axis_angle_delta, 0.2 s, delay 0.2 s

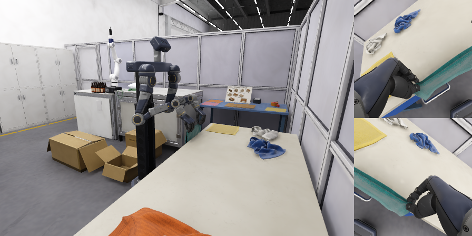R 385 -103 885, -7 14 -99, 100 8 -5, 2, tips 16 32 125, 21 49 125, 8 49 125, -13 46 122, -28 49 109. L 384 115 884, -7 -14 -99, -99 9 6, 1, tips 16 -34 125, 22 -51 126, 2 -49 125, -13 -47 122, -27 -49 109. Base. Camera 943 -1385 1346, -45 86 -25, 89 46 1

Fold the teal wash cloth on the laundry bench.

right position: 3.6 0.0 -0.4; rotation: -0.05 1.00 0.00 4.6; gripper: 0.0; thumb: 0.4 4.0 -1.9; index: -0.3 -2.1 -1.1; middle: -0.3 -0.9 -0.5; little: 0.0 0.1 0.0
left position: 3.7 0.2 -0.3; rotation: 0.08 1.00 0.00 4.5; gripper: 0.0; thumb: 0.4 -4.2 -2.1; index: -0.4 2.4 -1.2; middle: 0.3 1.0 -0.5; little: 0.0 0.0 0.0
base: 0.0 0.0 0.0
